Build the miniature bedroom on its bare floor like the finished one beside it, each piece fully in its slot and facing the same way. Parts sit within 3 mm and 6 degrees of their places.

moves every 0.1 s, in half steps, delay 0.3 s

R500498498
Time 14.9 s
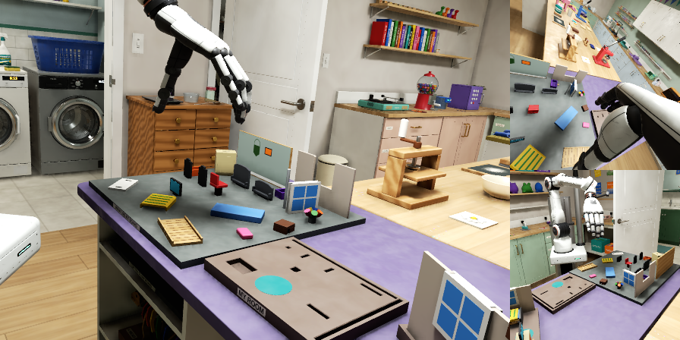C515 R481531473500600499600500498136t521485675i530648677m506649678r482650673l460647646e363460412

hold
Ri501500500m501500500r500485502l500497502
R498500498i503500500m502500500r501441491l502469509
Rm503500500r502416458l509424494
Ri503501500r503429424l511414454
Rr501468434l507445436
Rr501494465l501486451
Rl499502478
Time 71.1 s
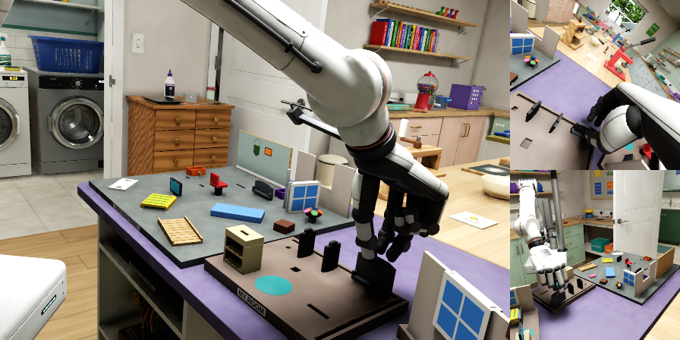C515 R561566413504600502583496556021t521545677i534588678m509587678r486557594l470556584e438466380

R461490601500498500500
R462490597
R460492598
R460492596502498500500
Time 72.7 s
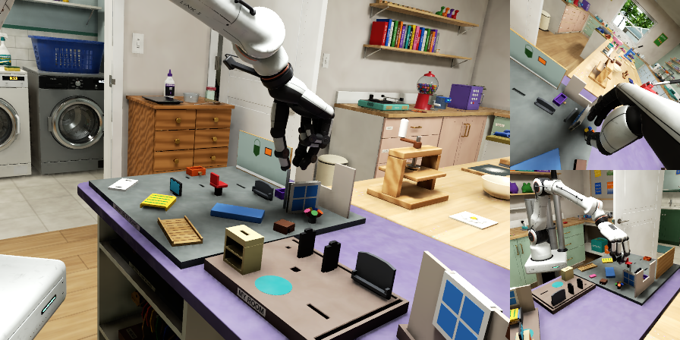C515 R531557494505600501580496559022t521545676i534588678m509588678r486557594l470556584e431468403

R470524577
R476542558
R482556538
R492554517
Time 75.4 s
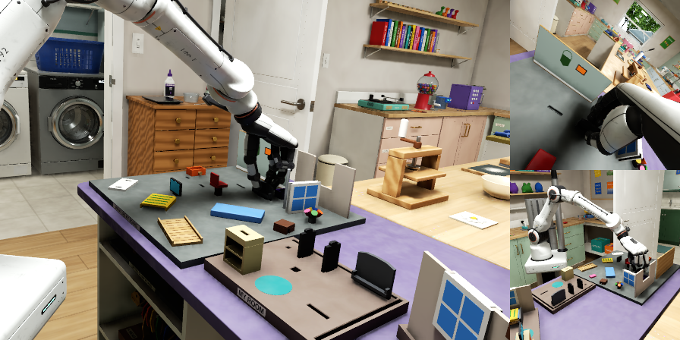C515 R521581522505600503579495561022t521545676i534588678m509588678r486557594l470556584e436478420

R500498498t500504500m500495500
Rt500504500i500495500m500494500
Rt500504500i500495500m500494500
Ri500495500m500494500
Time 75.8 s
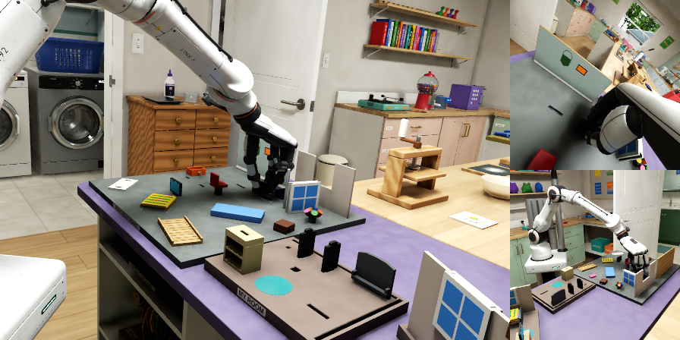C515 R521581522505600503579495561015t521548676i534584678m509583678r486557594l470556584e436478420

Rt500504500i500495500m500494500
Rt500504500i499495500m500495500
Rt500499500i499495500m500499499
Rt501506498i499498499m499496498r500501499l500500499
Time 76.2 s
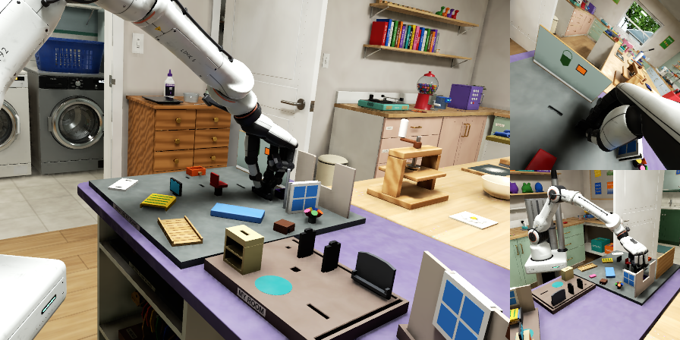C515 R521581522505600503579495561006t521551676i534579678m509577678r486557594l470556584e437478420

Rt501514495i499496497m499493496r500500496l500500496
Rt502520493i498494497m499491496
R498494498r500500496l501501496
R498480498i498493497m499491495r500500496l501501496
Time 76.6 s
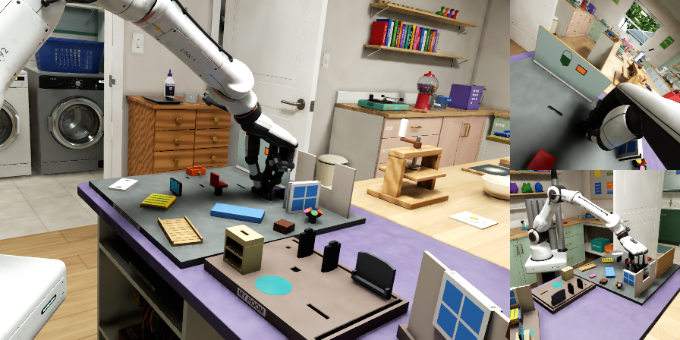C515 R521581522505600503579495561003t521551677i533576678m509575678r486557593l470556584e437478420

R498458498i499492497m499490495r500500496
R499432494500504500500r499501496l500501497
R499414486500510500500m499491496r499501496l500501497
R503416470500520500500
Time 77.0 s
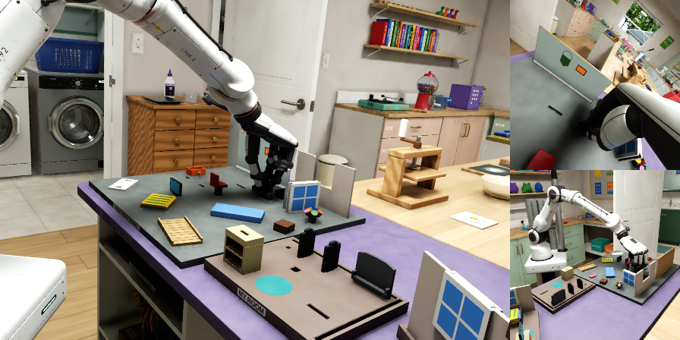C515 R521579522505600503579494561001t521554676i533576678m509575678r486557587l470557578e436477419

R505436454500532502500r500501496l500501497
R506466446498538502500
R506488444498538500500
R506498444498538500500r500502499l500501499
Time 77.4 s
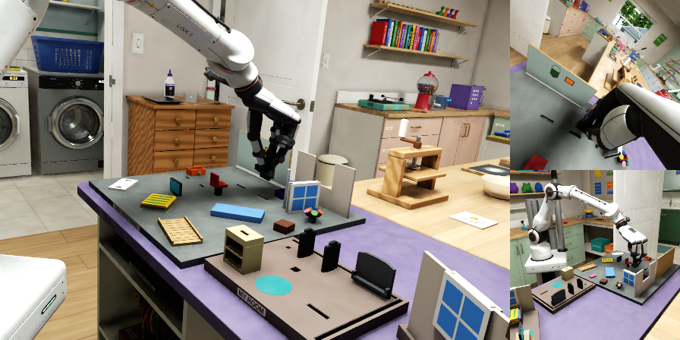C515 R522562517505600503585494552001t522554676i534576678m509575678r486557583l470558575e431473414

R506500442498540500500
R506498442496540500500
R506500442496538500500t501517494r499502499
R506498442498538500500
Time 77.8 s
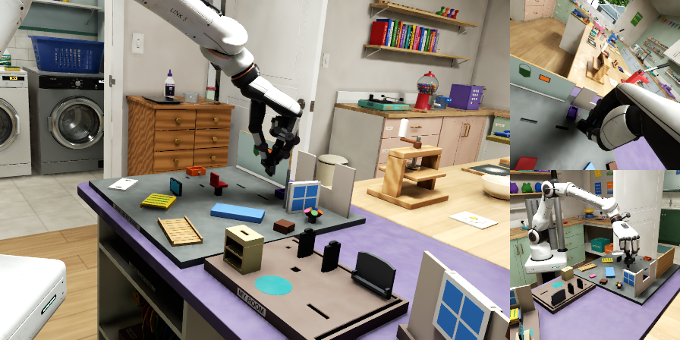C515 R523560506505600502597495525001t522554676i534576678m509575678r486559580l469559573e428470411

R506498442498538500500
R506498442496538500500
R506500442496540502500
R506500442498540502500
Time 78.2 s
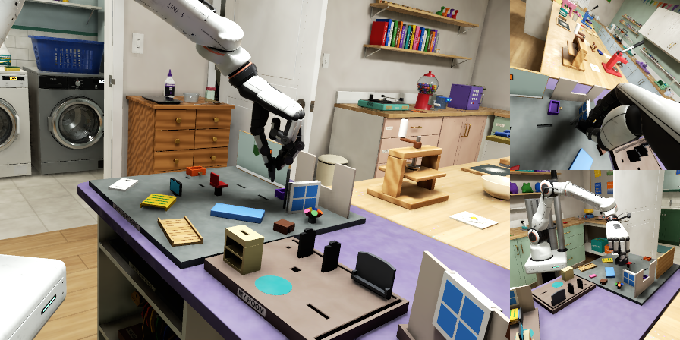C515 R524559494505600501600495497001t521554676i534576678m509575678r486561580l469560572e427469409

R508500443498540500500
R508498443496538500500
R506498442496538502500
R506498442498540502500
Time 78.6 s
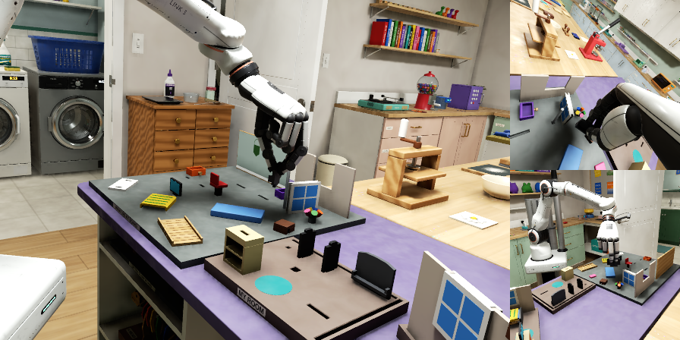C515 R526559481505600499594495468001t521554676i534576678m509575678r485561580l469560572e428469409

R508500443498540500500
R508500443498540500500
R506500442498538502500
R506498442498538502500
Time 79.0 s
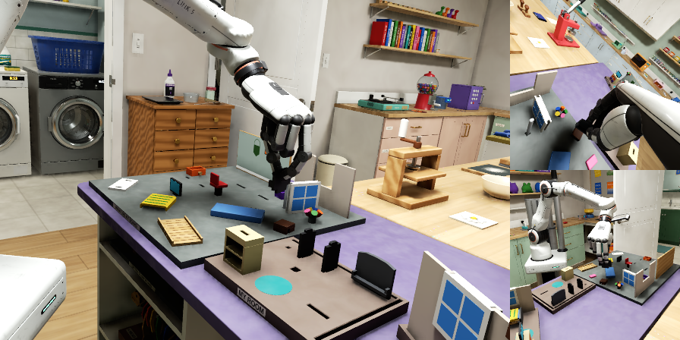C515 R527558470504600497581495442001t521554676i534576678m509575678r485561580l469560572e431470410

R506500442498538500500
R508500441498540500500
R508500441498540502500
R508498443498538502500
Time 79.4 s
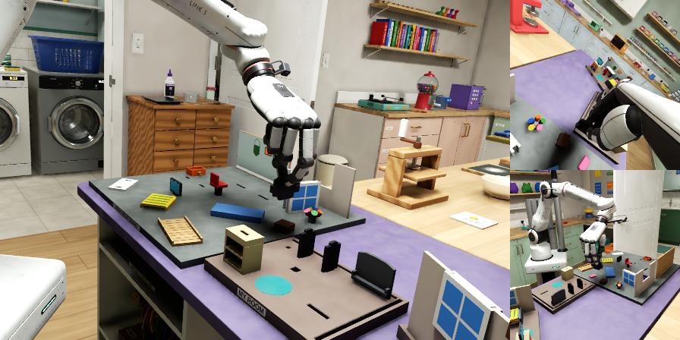C515 R529558456503600497558495419001t521554676i534576678m509575678r485561580l469560572e434472409

R506498442498540500500
R506500442498540500500
R508500441498538502500t500516495
R506498440498538502500
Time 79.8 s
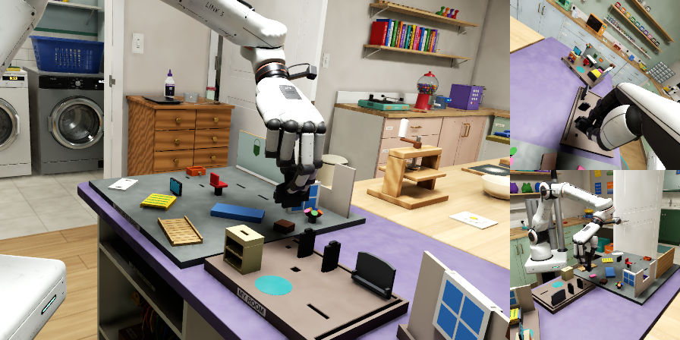C515 R530558445502600496536496407001t521554676i534576678m509575678r485561580l469560572e438473409

R506498442498540500500
R506500442498540500500
R506498442500538502500
R506498442500538502500
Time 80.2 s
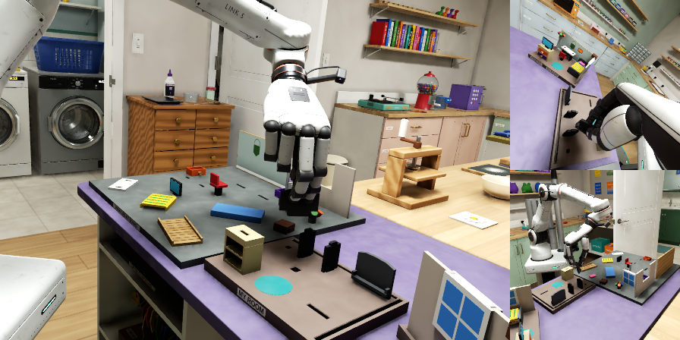C515 R532558433500600495507495400001t521554676i534576678m509575678r485561580l469560572e444475407

R506498442498538500500
R506498442498538500500
R506498442500538500500
R506498442500538500500
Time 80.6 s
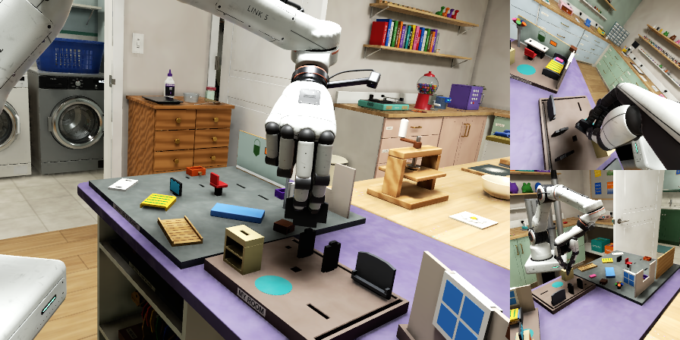C515 R533558421499600496478496403001t521554676i534576678m509575678r485561580l469560572e450478404

R504496442500538502500
R504498444500536502500
R506502442498538500500
R504514444498536500500
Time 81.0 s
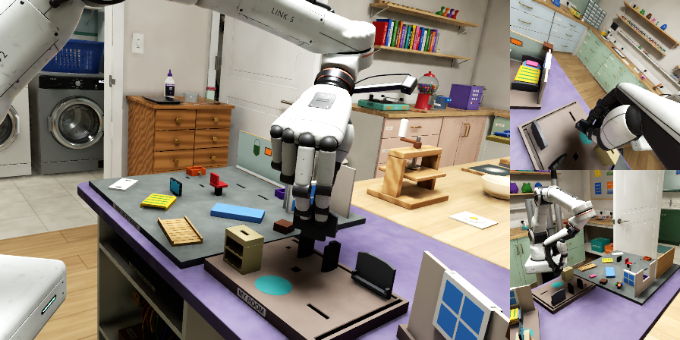C515 R535557409498600496451496413001t521554676i534576678m509575678r485561580l469560572e456481400

R503530450500532500500
R502550462500524500500
R501562476500516500500
R499556488500508500500
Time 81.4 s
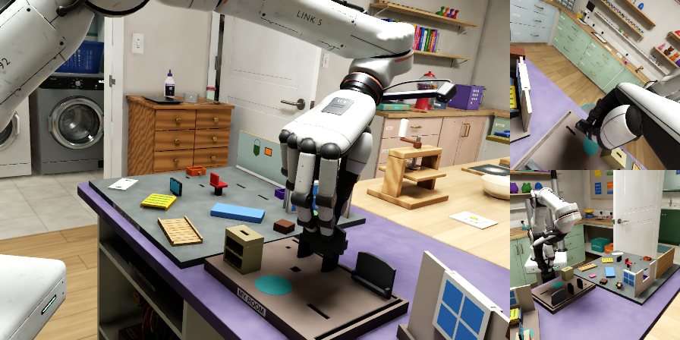C515 R536561396497600497427495432001t521554676i534576678m509575678r485561580l469560572e461484395

R499540494
R498522498
R498512500
hold
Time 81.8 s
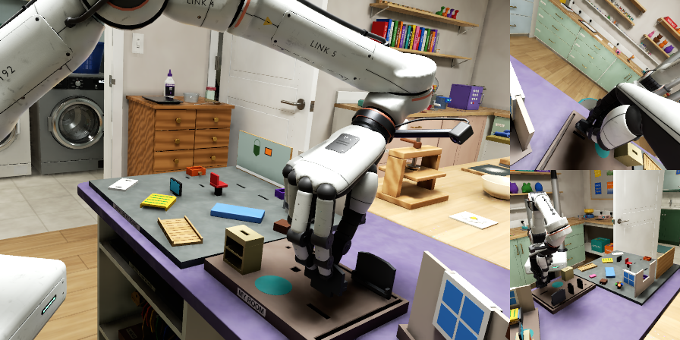C515 R537572393496600497422495438001t521554676i534576678m509575678r485561580l469560572e465487394

hold
hold
R496504498502498500500
R496510496
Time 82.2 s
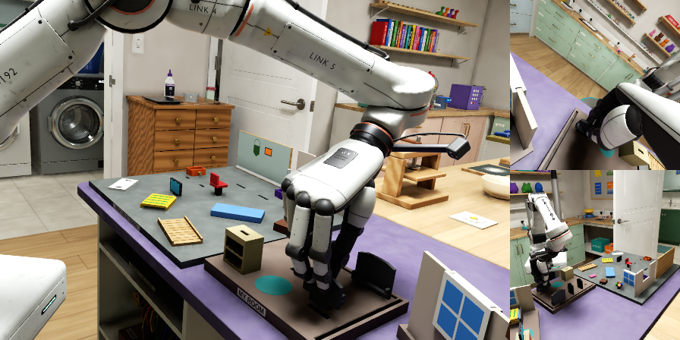C515 R537574393496600497422495438001t521554676i534576678m509575678r485561580l469560572e465487394

R498510496502498502500
R498504498
R498502500
hold
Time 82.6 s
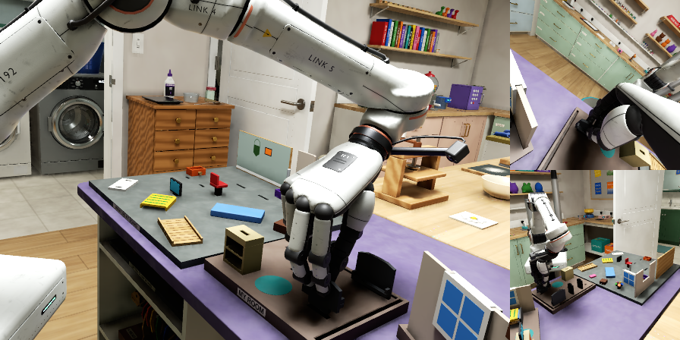C515 R536576393495600498423495437001t521554676i534576678m509575678r485561580l469560572e466487394

R498504498
R498508498
R498514498
R498514500
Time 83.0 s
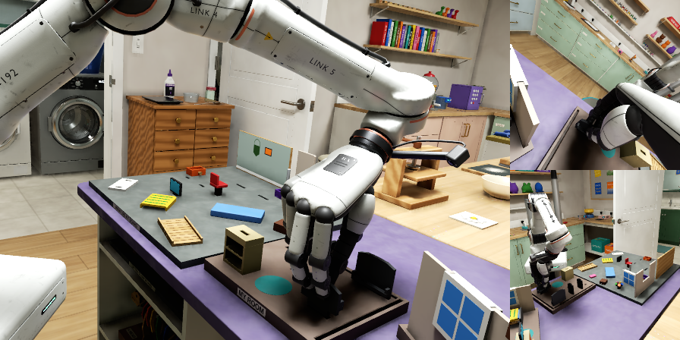C515 R537577393495600498423495437001t521554676i534576678m509575678r485561580l469560572e466488394

R498508500500500498500
hold
hold
R498500498
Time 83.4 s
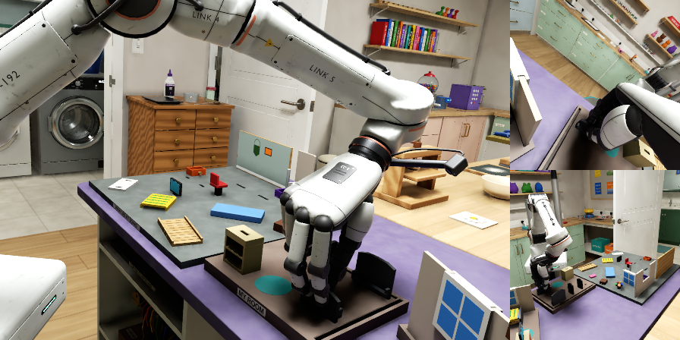C515 R537580393495600498423495437001t521554676i534576678m509575678r485561580l469560572e466488394

Rt500512496i499495498m499492496
Rt500504499i499498500m500497499
Rt500499500i500501500m500501500
Rt500499500i500501500
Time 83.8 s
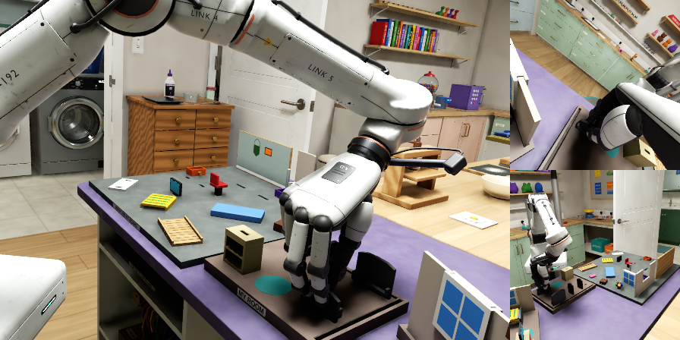C515 R536580393496600498423495437001t521553676i534576678m509575678r485561580l469560572e466488394

Rt500498500i500502500m500502500
Rt500498500i500503500m500503500
Rt500494500i500507500m500508500r500499502l500499502
Ri500507500m500509500r500500505l500500504
Rt500497500r500498505l500498505
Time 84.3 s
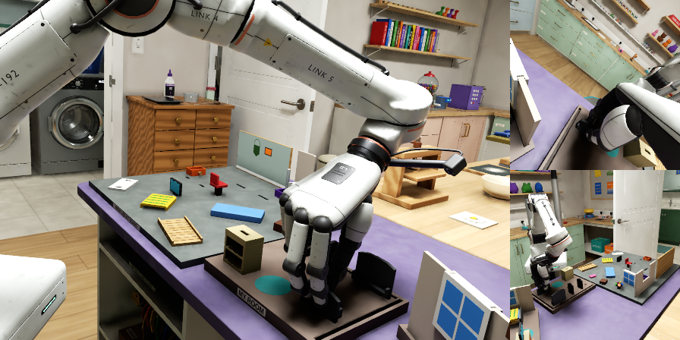C515 R536580393495600498423495437006t521551676i534579678m509578678r485561580l469560572e466488394

Rr501495506l501497508
R498496500t500501500i500501500r500497506
R498480498r500498505l501500504
R498458500t500498500i500504500m500503499l501500502
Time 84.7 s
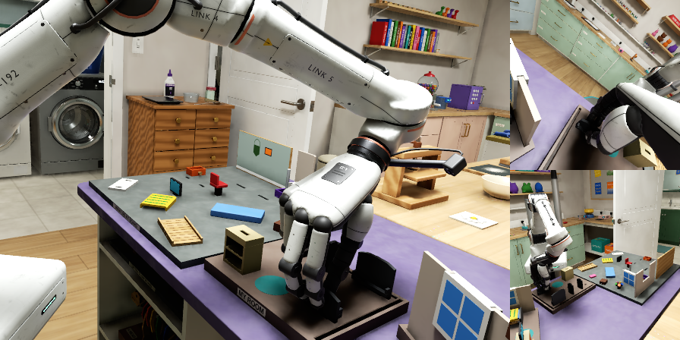C515 R536580393496600498423495437019t521546676i534585678m509587678r486558586l468557578e466488394

R494434503t500492500i500509500m500508499r500500503l501500502
R485426510t500486500i500514500m500513500
R464440532500504500500t500483500i500516500m500516500r500501502l501499501
R442462556500508500500t501482500i500517500m500517500r500501502
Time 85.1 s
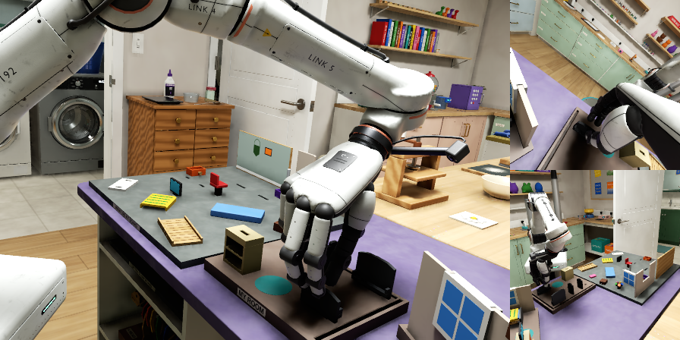C515 R536572393496600498423496437025t521544676i534590678m509590678r486556591l469556583e464486393

R428486573500510500500t500485500i500514500m500514500l500499501
R424500576500510500500
R426506573500508500500t500496500m500504500
R424506574502510500500
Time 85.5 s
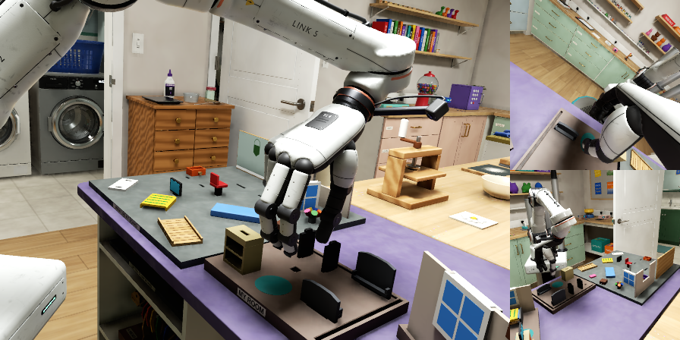C515 R526563405497600499420497440066t521523676i534610678m509610678r486557594l470555584e456479396

R422506576502510500500
R422508576502510500500
R424506576502510500500
R424506574504508500500
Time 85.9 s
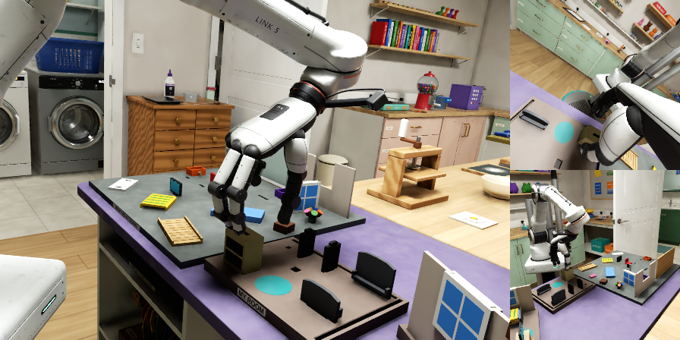C515 R510565421498600498416497446074t521519676i534614678m509614678r486557594l469555585e447475399

R426506573504508500500
R426506573502510500500
R426510575502510500500
R428516569504508500500
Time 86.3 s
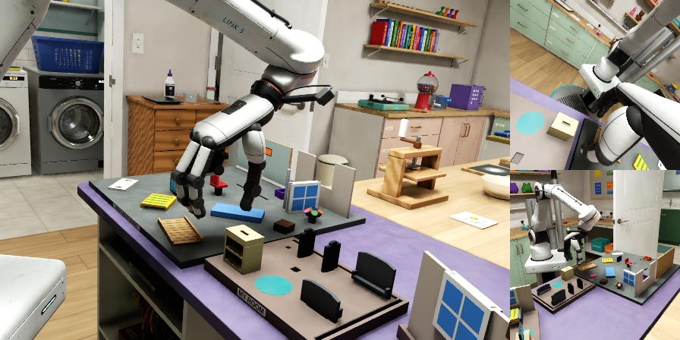C515 R494566438499600499413499451074t521519676i534614678m509614678r486557594l469555585e440472403

R442532554504506500500
R462546536504506500500
R478546520
R491534507
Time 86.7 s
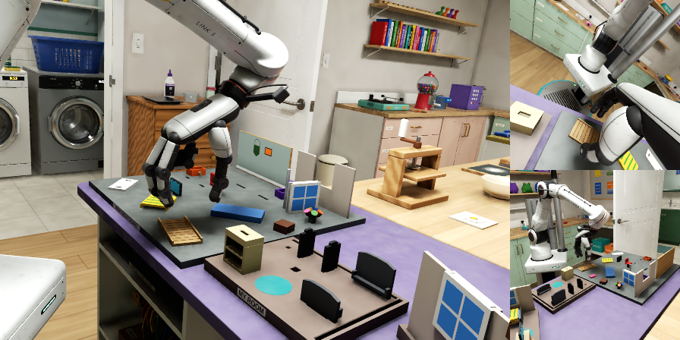C515 R480571453500600499410500457074t521519676i534614678m509614678r486557594l469555585e436471407

R498522500
R500512498
hold
hold
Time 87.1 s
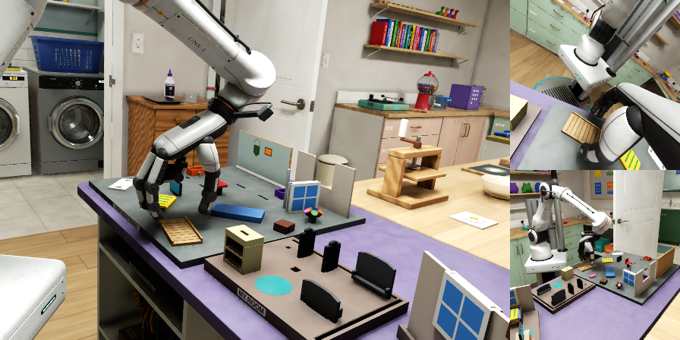C515 R477579456500600500409500458074t521519676i534614678m509614678r486557594l469555585e437473409

hold
R500512498
R500526498
R498532498
R498528500
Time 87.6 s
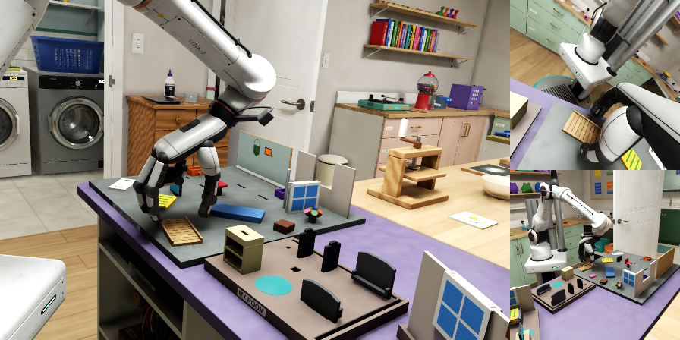C515 R477580456500600500409500458074t521519676i534614678m509614678r486557594l469555585e437473410

R498516500
hold
hold
Rt500504500i500497500m500497500
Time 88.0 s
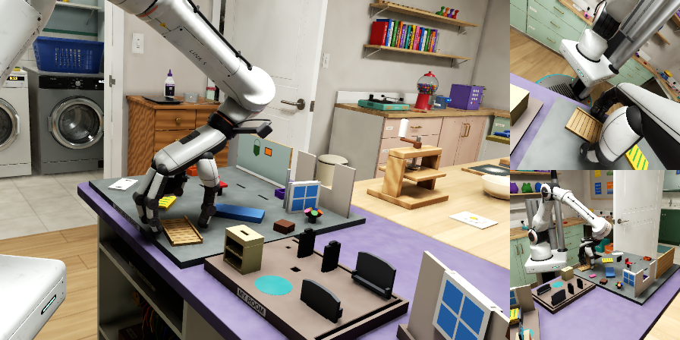C515 R477586456500600500409500458074t521519676i534614678m509614678r486557594l469555585e439475411

Rt500506500i500495500m500495500
Ri500495500
Rt500505500i500495500m500495500
Ri500495500m500495500
Rt500504500i500495500m500495500
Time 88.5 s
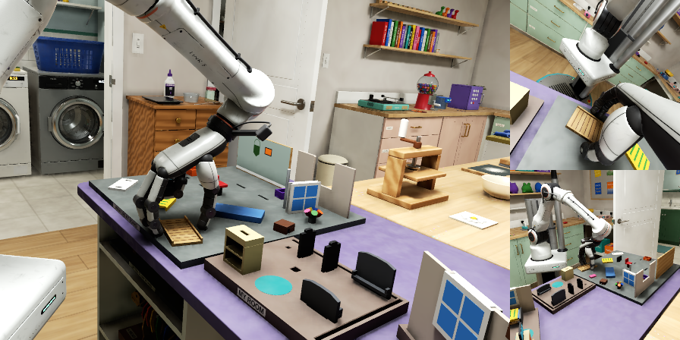C515 R477586456500600500409500458067t521522676i534610678m509611678r486557594l469555585e439475411

Rt500504500i500495500m500495500
R498500498500500502500t500499500i500495500m500495500
Rt500501500i500499500m500499500
Rt500506499i500499499r500500498l501501498
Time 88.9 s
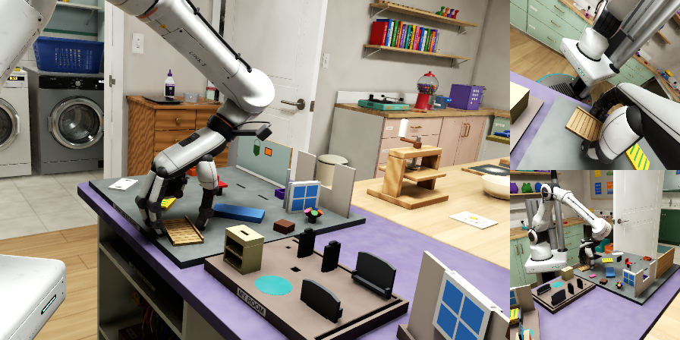C515 R477586456500600500409500458058t521525677i534605678m509605678r486557594l469555585e439475411

R500500498t501511499i499498499m500498499r500500496l501501496
Rt501511499i499496500r500500496
R498498498t501511499i499495500m500495499r500500496l501501496
R498484498i500494499r500500496l501501496
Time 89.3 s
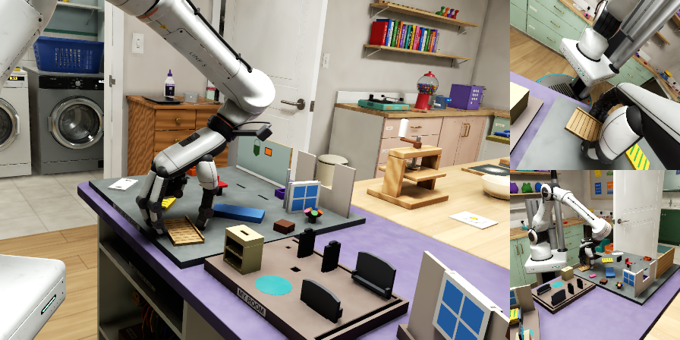C515 R477586456499600500409499458057t521525676i534604678m509604678r486557593l470556584e439475411

R498470498m500494499r500500496
R500466498r500501496l500501497
R500468498r500501496l500501497
R500478500
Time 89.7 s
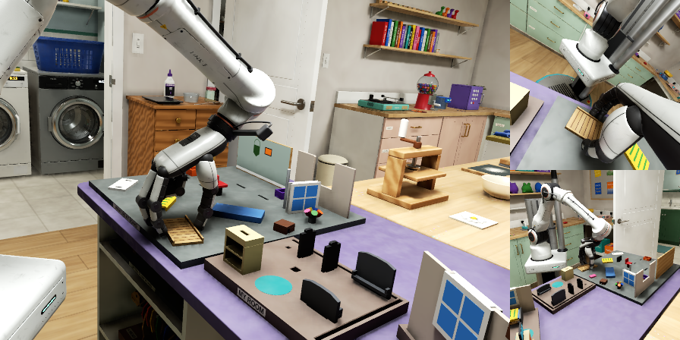C515 R477584456499600500409499458056t521527677i534603678m509604678r486557587l470557579e438474410

R498488500r499501496l500501497
R498496498
hold
Rr500502498l500501498
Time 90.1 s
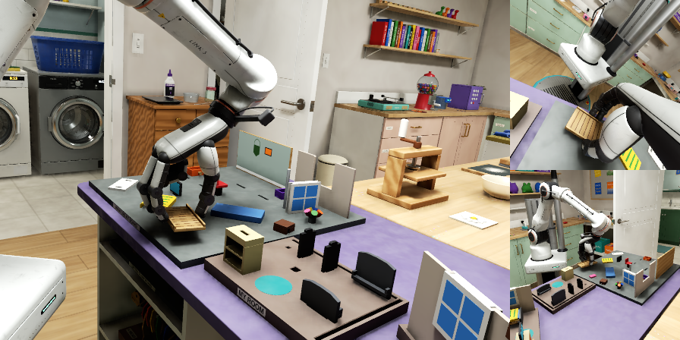C515 R477579456499600501409499458055t521526677i534603678m509603678r486558583l470558575e437473409

hold
R498494498
R500478498500498500500
R505458494500496500500
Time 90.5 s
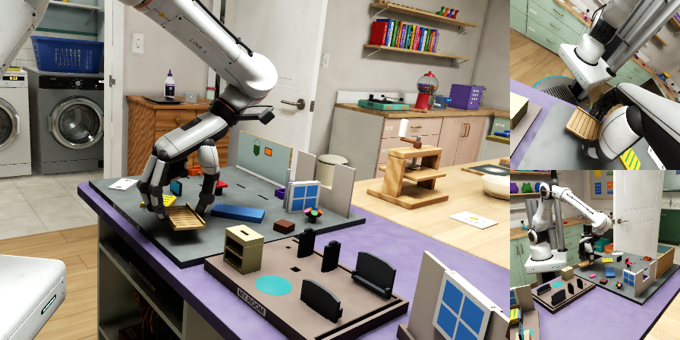C515 R477579456499600500409499458055t521526677i534603678m509603678r486560580l469560572e437473409

R520446484500486500500
R535444472500474500500
R544466464500468500500
R550486461500466500500
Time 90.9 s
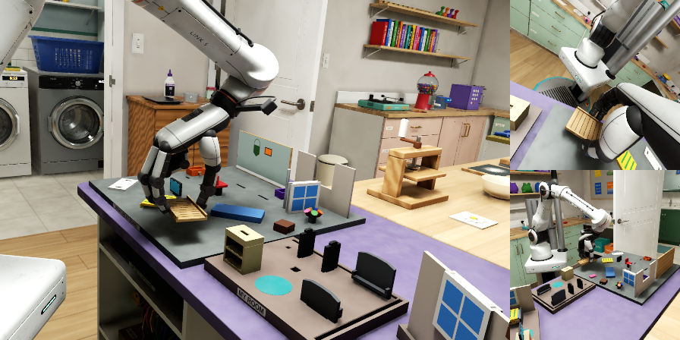C515 R479571454499600501412499453055t521526677i534603678m509603678r486560579l469560572e436472408

R553496459498464500500
R550496461498462498500
R553496459498462498500
R553494459498464498500
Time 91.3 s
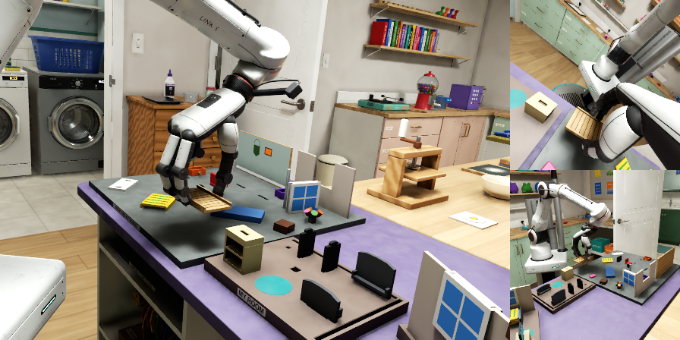C515 R489566447498600501426500433055t521526677i534603678m509603678r486560579l469560572e437472407

R553496459498464498500
R553494459498462498500
R553494459498462500500
R551496459500464500500
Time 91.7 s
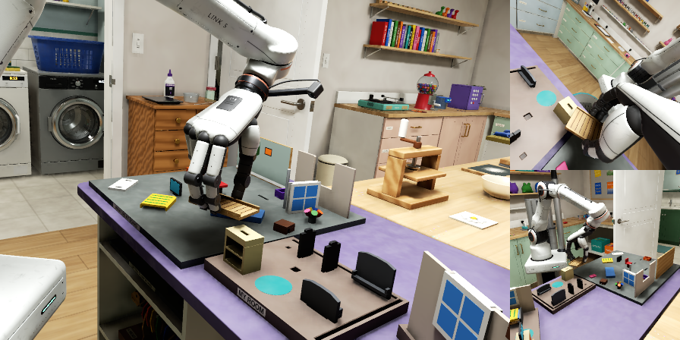C515 R501565438498600501447500415055t521526677i534603678m509603678r486560579l469560572e438472406

R551496459500462498500
R551494459500462498500
R551494459500464498500
R553494459498464498500
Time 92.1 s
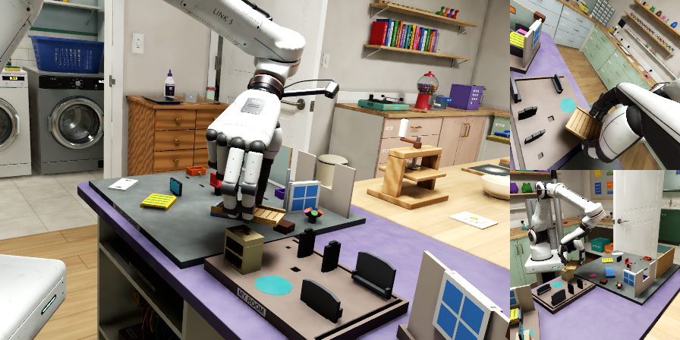C515 R512564430497600501473500404055t521526677i534603678m509603678r486560579l469560572e438471403

R550494461498464498500
R550494461500462498500
R551494459500464496500
R551494459500464496500
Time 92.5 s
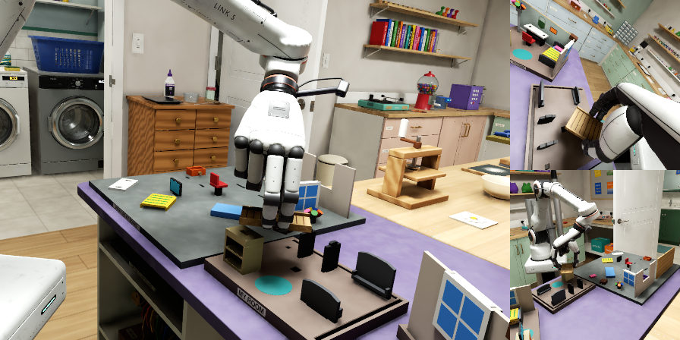C515 R523563421497600500500500400055t521526677i534603678m509603678r486560579l469560572e437470400

R551494459500462498500
R550492461500464498500
R550494461500464498500
R548494461500464498500
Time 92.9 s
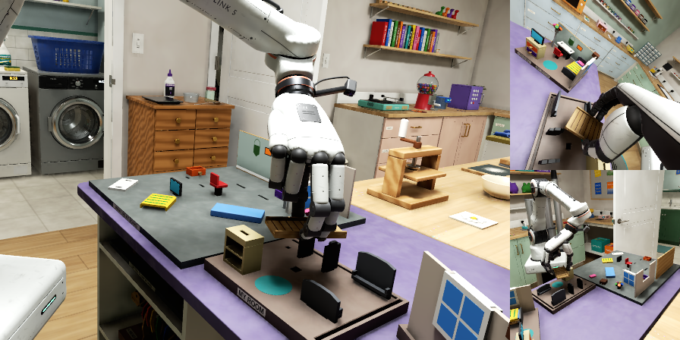C515 R535562413497600500528501404055t521526677i534603678m509603678r486560579l469560572e436468395

R546500463500466496500
R540508466500470496500
R527518477500480498500
R511524489500492498500
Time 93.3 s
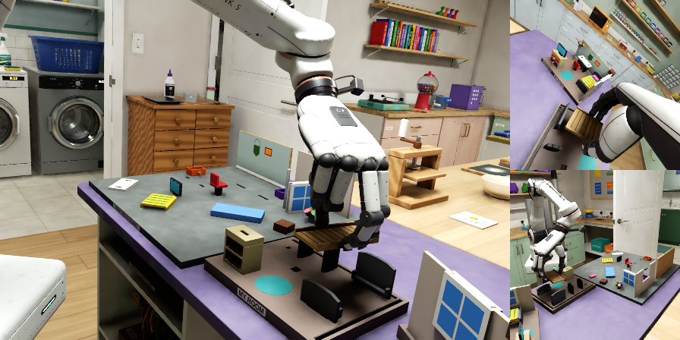C515 R546562405497600499552501415055t521526677i534603678m509603678r486560579l469560572e435467391

R500520498
R498512498
hold
hold
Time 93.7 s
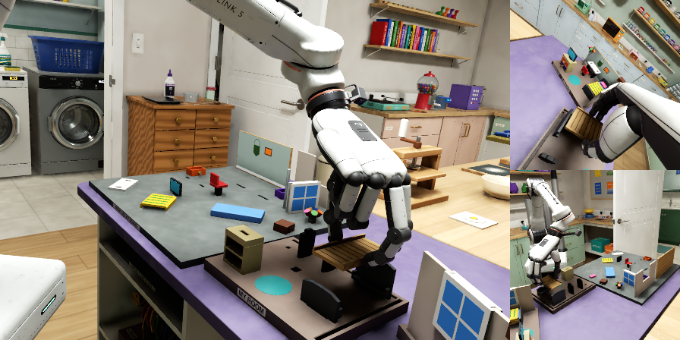C515 R549566402497600499560501420055t521526677i534603678m509603678r486560579l469560572e437467390

hold
R498502500502498498500
R498508500
R498508498
